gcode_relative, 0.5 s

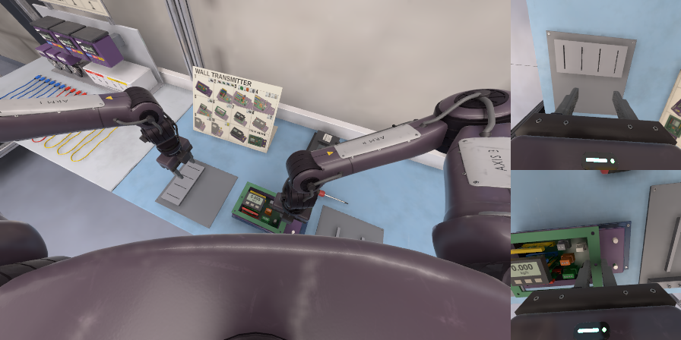R 278 -109 90, 0 0 -100, -41 -91 0, 19. L 447 265 135, 0 0 -100, 91 -41 0, 64. Base. Head 0 60. Camera 122 1 693, 49 0 -87, 0 -100 0

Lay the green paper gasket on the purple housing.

T1 G91 G1 X0.8 Y0.0 Z-21.3 A0.0 B0.0 C0.0 S0.4
